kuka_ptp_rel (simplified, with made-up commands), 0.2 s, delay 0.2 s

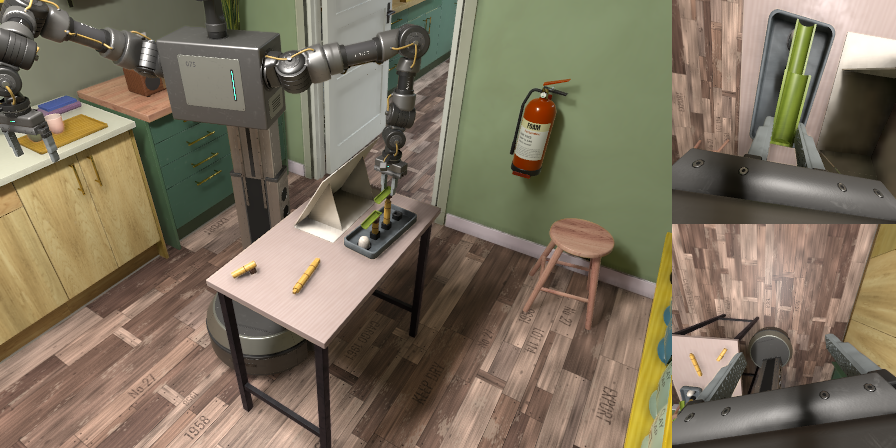R joints 129 27 -129 85 -75 35 140, 577 -307 517, 0 0 -100, 0 -100 0, 110. L joints 58 121 -141 120 -8 -12 46, -13 567 179, 8 -2 -100, -38 -93 -1, 29. Torso joints 913. Base. Camera 1464 804 1134, -77 -23 -60, -28 96 -1

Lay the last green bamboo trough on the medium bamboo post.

R: PTP_REL {A1 -0.02, A2 -0.12, A3 0.02, A4 -0.07, A5 -0.02, A6 0.03, A7 0.04}
L: PTP_REL {A1 1.34, A2 -1.06, A3 -1.76, A4 -0.95, A5 0.67, A6 -0.10, A7 -0.09}
L: GRIP(0.2)
